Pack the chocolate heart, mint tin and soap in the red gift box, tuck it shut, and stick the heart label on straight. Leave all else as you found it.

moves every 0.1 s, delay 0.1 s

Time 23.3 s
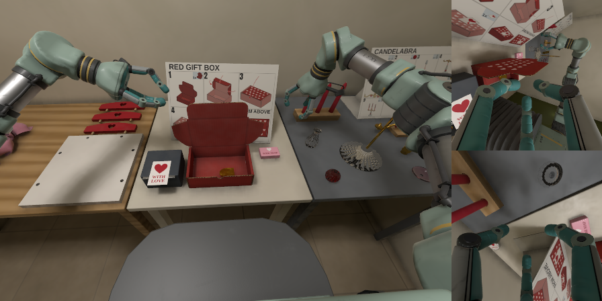C549 R572605397492598519418505443068t500458647i537521646m463521647e599552318 L457572361586550510538424552027t500522647i518489646m482489646e381564292

R507499494500502500500 B500496509
R509499493500502500500 B500496510
R509499492500502500500 B500496511
R511498491500503500500 B500495512
R511498490500503500500 B501495513
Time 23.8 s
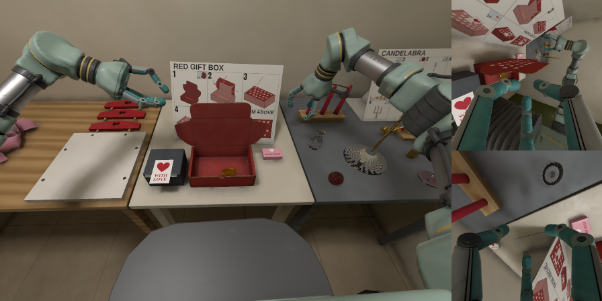C549 R575606394493598519416505445068t500458647i537521646m463521647e603552316 L456572361586550510538424552027t500522647i518489646m482489646e381564292

R512498490500503500500 B501494514
R513499489500503500500 B500494515
R513499489500504500500 B500493517
R515499487500504500500 B500493518
R515498486500504500500 B501493518
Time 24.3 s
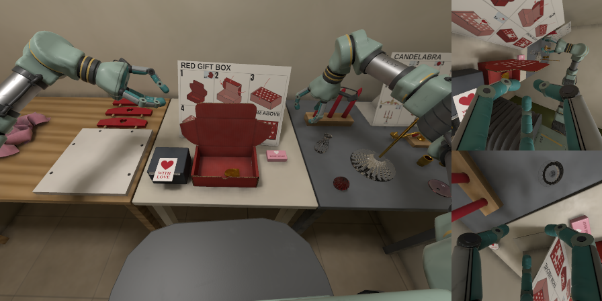C549 R580606390494598520414505449068t500458647i537521646m463521647e609552312 L456572361586550510538424552027t500522647i518489646m482489646e381564292

R516499486500504500500 B500493519
R515498485500504500500 B500492520
R515499484500505500500 B500491521
R517499483500505501500 B501491522
R518499483500505501500 B501491523
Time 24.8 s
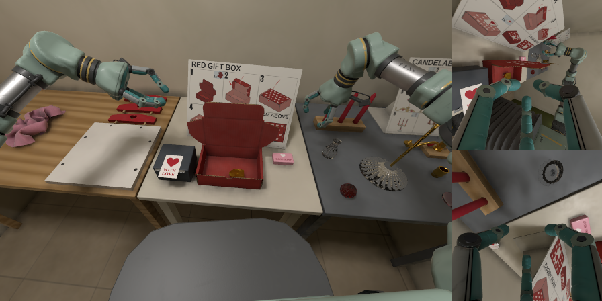C549 R587605385495598520411505455068t500458647i537521646m463521647e616553307 L457572361586550510538424552027t500522647i518489646m482489646e381564293

R518499483500505500500 B501491523
R517499481500505500500 L500499499 B500491523
R517499480500505500500 B500491524
R517499479500505500500 B500490525
R517498479500506500500 B501490526
